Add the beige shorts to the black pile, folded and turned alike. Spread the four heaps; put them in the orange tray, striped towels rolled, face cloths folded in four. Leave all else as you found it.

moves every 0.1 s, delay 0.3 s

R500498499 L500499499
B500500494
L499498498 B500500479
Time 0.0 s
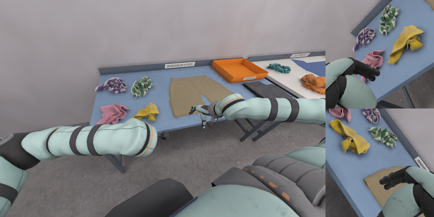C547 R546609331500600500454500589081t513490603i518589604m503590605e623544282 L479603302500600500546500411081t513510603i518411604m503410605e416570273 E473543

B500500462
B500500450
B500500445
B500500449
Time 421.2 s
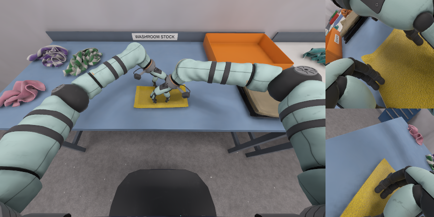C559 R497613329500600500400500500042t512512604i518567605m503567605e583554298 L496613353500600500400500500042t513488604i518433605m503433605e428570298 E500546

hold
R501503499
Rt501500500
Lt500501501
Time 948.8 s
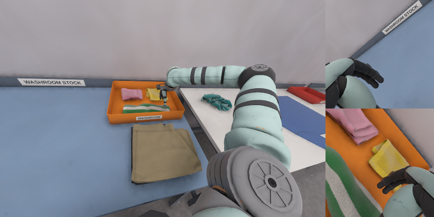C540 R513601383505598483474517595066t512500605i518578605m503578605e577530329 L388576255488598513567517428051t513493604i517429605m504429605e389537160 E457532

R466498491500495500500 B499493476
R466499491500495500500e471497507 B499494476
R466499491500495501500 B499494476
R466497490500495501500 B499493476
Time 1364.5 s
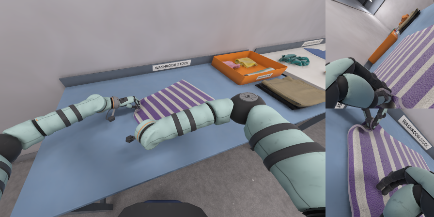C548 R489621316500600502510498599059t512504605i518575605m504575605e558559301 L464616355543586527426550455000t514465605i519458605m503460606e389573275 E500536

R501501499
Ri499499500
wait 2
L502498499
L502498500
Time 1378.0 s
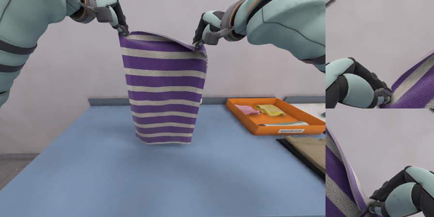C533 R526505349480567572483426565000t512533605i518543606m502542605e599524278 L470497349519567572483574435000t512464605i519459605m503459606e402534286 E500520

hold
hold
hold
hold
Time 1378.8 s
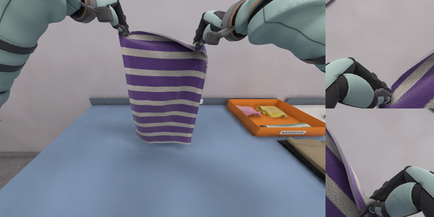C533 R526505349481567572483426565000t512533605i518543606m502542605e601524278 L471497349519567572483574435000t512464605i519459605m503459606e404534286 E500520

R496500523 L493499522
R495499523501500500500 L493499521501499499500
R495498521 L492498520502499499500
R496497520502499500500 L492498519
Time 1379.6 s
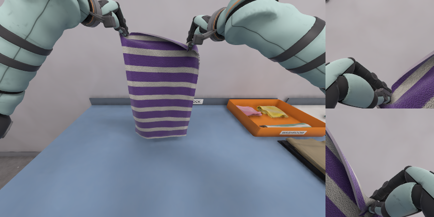C533 R523505363480566572482425564000t512533605i518543606m502542605e594527284 L466497363519566573484575436000t512464605i519459605m503459606e407536288 E500520

R499499521502500501500 L494499520502499500500
R500500520 L497500520
R502501520502500500500 L499501520502500500500
R503501521502500500500e487502506 L499500520
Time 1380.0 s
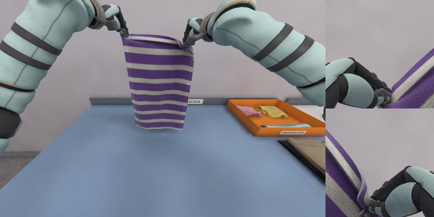C533 R521505374480565573482424563000t512533605i518543606m502542605e588528288 L464497373519565574484576437000t512464605i519459605m503459606e410537290 E500520

R503501521502501500500e485501506 L498500520502499500500
R502501520502501500500e484502506 L498501520
R502501520 L497500520502499499500
R503501519502501500500 L498500518
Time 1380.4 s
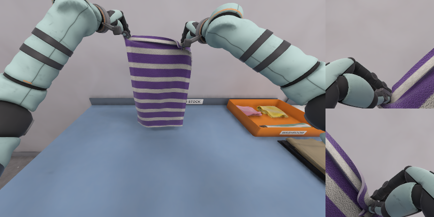C533 R521506383479564574483423561000t512533605i518543606m502542605e582529290 L463498383520563575484577439000t512464605i519459605m503459606e415537292 E500520

R503500511 L498500511
hold
hold
hold
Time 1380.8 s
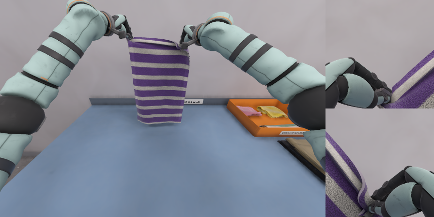C533 R521507393479562575483422560000t512533605i518543606m502542606e575530293 L463500393520562576485579440000t512464605i519459605m503459606e422535294 E500520

R502498498
R502499499500500500500
hold
hold
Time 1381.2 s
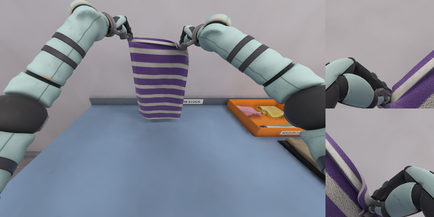C533 R521507394479562576483421559000t512533605i518543606m502542606e575530293 L463500394520561576485579440000t512464605i519459605m503459606e423535294 E500520

hold
hold
hold
hold
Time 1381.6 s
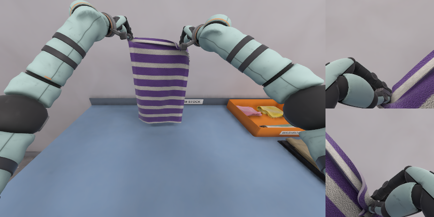C533 R521507394479562576483421559000t512533605i518543606m502542606e574530293 L463500394520561576485579440000t512464605i519459605m503459606e423535294 E500520

hold
hold
hold
hold
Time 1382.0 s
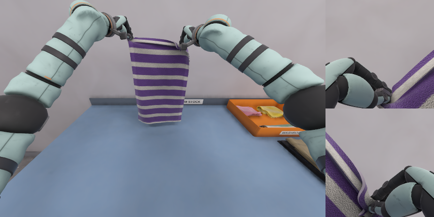C533 R521507394479562576483421559000t512533605i518543606m502542606e575530293 L463500394520561576485579440000t512464605i519459605m503459606e423535294 E500520

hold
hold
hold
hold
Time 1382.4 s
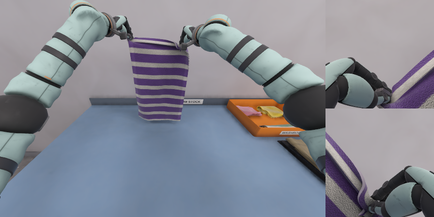C533 R521507394479562576483421559000t512533605i518543606m502542606e574530293 L463500394520561576485579440000t512464605i519459605m503459606e423535294 E500520

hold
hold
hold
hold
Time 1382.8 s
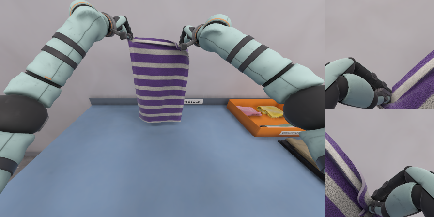C533 R521507394479562576483421559000t512533605i518543606m502542606e574530293 L463500394520561576485579440000t512464605i519459605m503459606e423535294 E500520

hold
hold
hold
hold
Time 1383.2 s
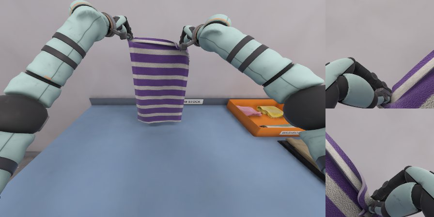C533 R521507394479562576483421559000t512533605i518543606m502542606e574530293 L463500394520561576485579440000t512464605i519459605m503459606e423535294 E500520

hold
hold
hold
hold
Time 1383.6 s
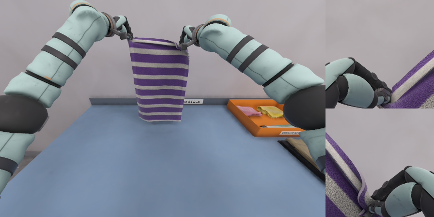C533 R521507394479562576483421559000t512533605i518543606m502542606e574530293 L463500394520561576485579440000t512464605i519459605m503459606e423535294 E500520

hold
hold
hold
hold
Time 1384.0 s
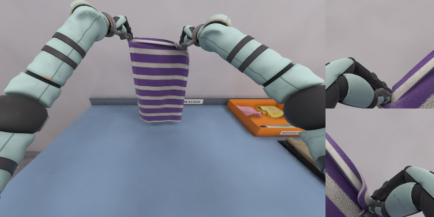C533 R521507394479562576483421559000t512533605i518543606m502542606e574530293 L463500394520561576485579440000t512464605i519459605m503459606e423535294 E500520

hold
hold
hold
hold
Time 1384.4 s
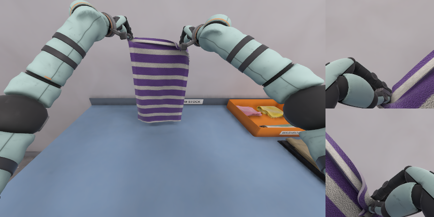C533 R521507394479562576483421559000t512533605i518543606m502542606e574530293 L463500394520561576485579440000t512464605i519459605m503459606e423535294 E500520

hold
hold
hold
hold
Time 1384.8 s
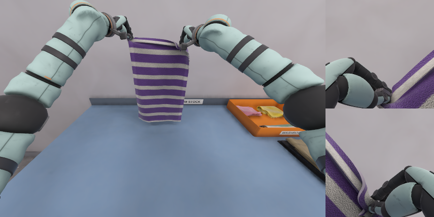C533 R521507394479562576483421559000t512533605i518543606m502542606e574530293 L463500394520561576485579440000t512464605i519459605m503459606e423535294 E500520

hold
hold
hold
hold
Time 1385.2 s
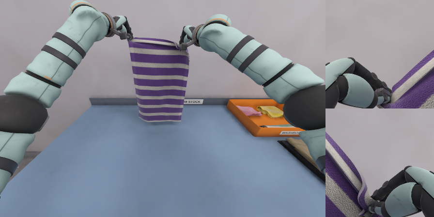C533 R521507394479562576483421559000t512533605i518543606m502542606e574530293 L463500394520561576485579440000t512464605i519459605m503459606e423535294 E500520

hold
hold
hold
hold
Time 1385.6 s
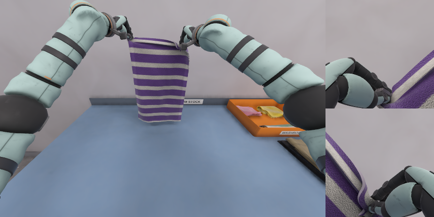C533 R521507394479562576483421559000t512533605i518543606m502542606e574530293 L463500394520561576485579440000t512464605i519459605m503459606e423535294 E500520

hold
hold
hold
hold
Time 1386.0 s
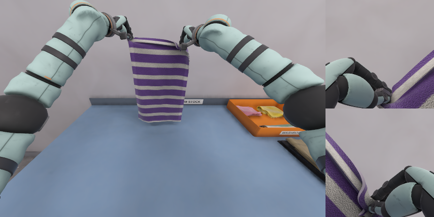C533 R521507394479562576483421559000t512533605i518543606m502542606e574530293 L463500394520561576485579440000t512464605i519459605m503459606e423535294 E500520

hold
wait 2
R503504496 L500505495
R504510494 L501513493
R504512494 L501517494
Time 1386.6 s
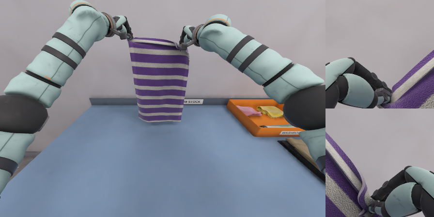C533 R521507394479562576483421559000t512533605i518543606m502542606e574530293 L463500394520561576485579440000t512464605i519459605m503459606e423535294 E500520

R503512493 L501517493
R503512490 L500515490
R503513487499500499500 L500513487499500501500
R502513486498500499500 L499512486498500501500
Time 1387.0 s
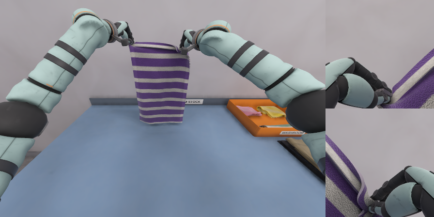C533 R522511393479562576483421559000t512533605i518543606m502542606e578533293 L464505392520561576485579440000t512464605i519459605m503459606e420540294 E500520

R502513486 L499513486
R501513486498500500500 L499513486498500500500
R501513486 L499513486
R502515484498500499500 L499514483498500501500e487509495
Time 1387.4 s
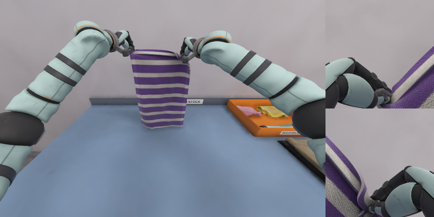C533 R522517389479563575483422560000t512533605i518543606m502542606e583536292 L464512388519562576485578440000t512464605i519459605m503459606e414546294 E500520

R502516481e513506495 L499516481498500501500e485509494
R501516480498500499500 L499516479498500501500
R502516480498500499500 L499516479498500501500
R502517479498500499500 L499516480498500501500
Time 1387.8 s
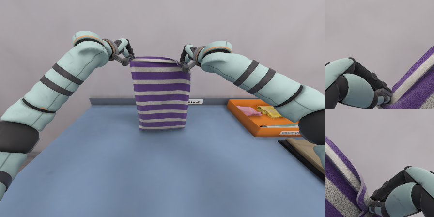C533 R522523384479564574483423562000t512533605i518543606m502542606e589540291 L464518383519564575485577438000t512464605i519459605m503459606e409551292 E500520

R502517480498500499500 L499516480497500501500
R502517480497500499500 L499516480
R502516480 L499516480498500500500
R501516480498501499500 L499516480498500500500
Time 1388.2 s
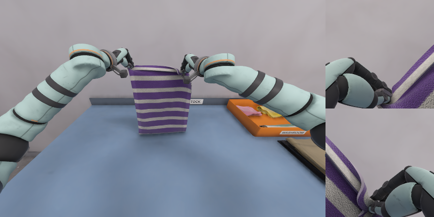C533 R522532374480566572482425564000t512533605i518543606m502542606e595543289 L464527374519566573484575436000t512464605i519459605m503459606e403556289 E500520

R501517480498501499500 L499516479498500501500
R501516480498500499500 L499516480497499501500
R502516480498500499500e509504494 L499516480497500501500
R502517480498500500500 L499516480498500501500
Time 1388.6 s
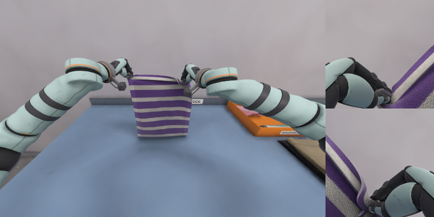C533 R522540366481569570482427566000t512533605i518543606m502542606e599547287 L464535366519568571483573434000t512464605i519459605m503460606e398561286 E500520

R501517480497500499500 L499516479498500501500
R502516480 L499517480498500501500
R502516480498500499500 L499517480498499501500
R501517480498500499500 L499516480497499501500
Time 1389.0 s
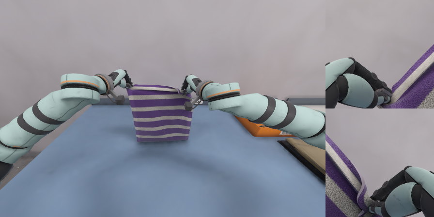C532 R522549358481570568481429568000t512533605i518543606m502542606e603550284 L464543358518570569483571432000t513464605i519459605m503460606e394565282 E500520

R501517480498500499500 L499516480497500501500
R502516480498501499500 L499516480
R502516480498501499500 L499516480498500501500
R502517480498500499500e505505496 L500516480497500501500
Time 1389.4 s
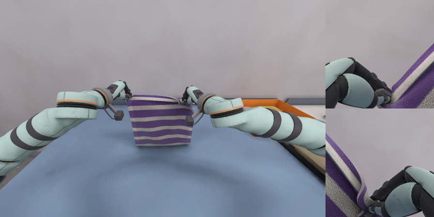C532 R522557350482573566480431570000t512533605i518543606m502542606e606553282 L464552349517572567483569430000t513464605i519459605m503460606e390569279 E500520

R502516480498500499500e505504496 L500516480e493503492
R501517480497500499500 L499516480498500501500e493504491
R501515481 L499514481498500501500e495506492
R501509488 L499509487
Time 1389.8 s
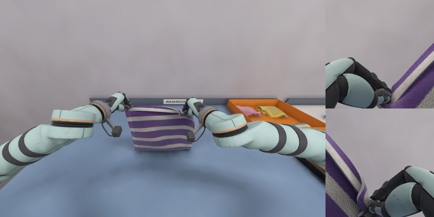C533 R523564341482575564480433572000t512533605i518543606m502542606e608556281 L465559341517575564482567428000t513464605i519459605m503460606e388572275 E500520

R501502495
hold
hold
hold
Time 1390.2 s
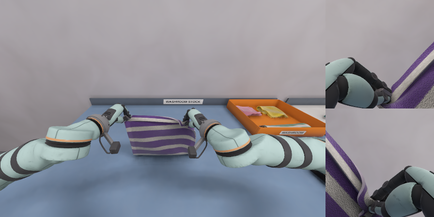C532 R523571335483576562479435573000t512533605i518543606m502542606e609559280 L465566334517576563481565427000t513464605i519459605m503460606e385575272 E500520

R502498499 L499498499
R502498500 L499498500 B498500500
R501499502 L499498501 B497500500
R501498502 L499497502 B496500500
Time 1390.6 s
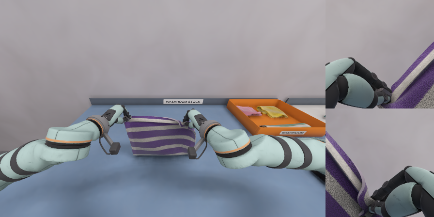C533 R523571335483576562479436574000t512533605i518543606m502542606e609559280 L465566334517576563481565426000t513464605i519459605m503460606e385575272 E500520

R502498503 L500498504 B495500500
R502498505 L500498505 B494501500
R502498506 L500497505 B493501500
R501498507 L499497506 B492501500
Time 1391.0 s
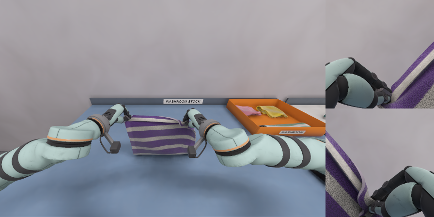C533 R523571335483576562479436574000t512533605i518543606m502542606e609559279 L465566335517576563481565426000t513464605i519459605m503460606e385575272 E500520

R502498508 L500498508 B491501500
R503498508 L500498509 B489501500
R503498509 L500497509 B488501500
R502498510 L500497509 B488501500
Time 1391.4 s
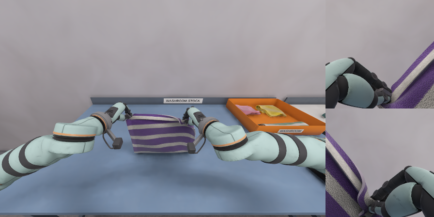C533 R523571339483577562479436574000t512533605i518543606m502542606e609559280 L465566338517576563481565426000t513464605i519459605m503460606e386575273 E500520

R502498511 L500498511 B488501500
R503498513 L500498513 B487501501
R503498514500501500500 L501498513 B486501501
R503498513 L501497513 B485501500
